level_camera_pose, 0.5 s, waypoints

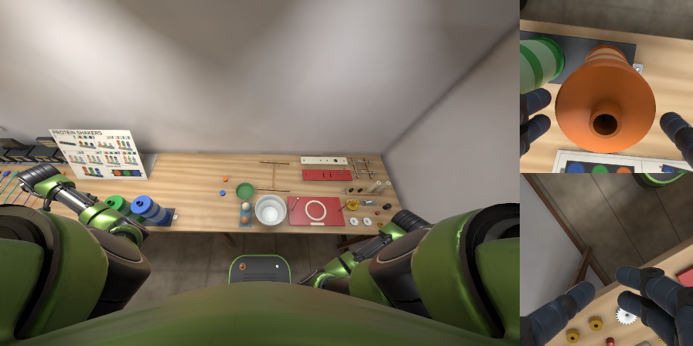R 520 758 95, 0 100 0, -88 0 48, 16, tips 0 -17 145, 12 16 147, -12 16 147. L -771 710 268, 0 100 0, -100 0 -1, 87, tips 0 52 145, 12 -52 147, -12 -53 147. Base. Camera 924, 0 86 50, 100 0 0
R630690274500600500412500548016t500500500i500500500m500500500 L307678317500600500400500499087t500500500i500500500m500500500 B500500500

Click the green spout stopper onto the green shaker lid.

Rt500499501 L316666311500600500400500492070t500491500i500508500m500509500
